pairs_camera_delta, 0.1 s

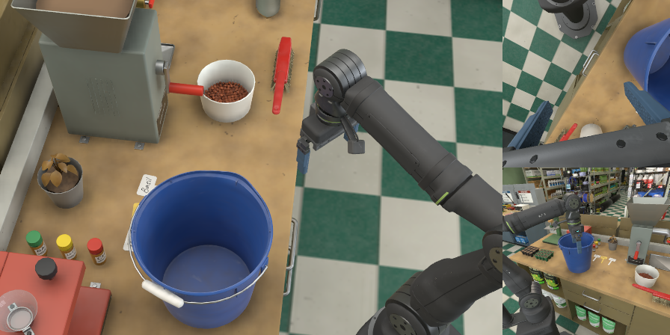R 147 -31 1402, -2 56 83, -79 50 -35, 110. Camera 2401, 2 -56 -83

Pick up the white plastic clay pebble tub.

noop
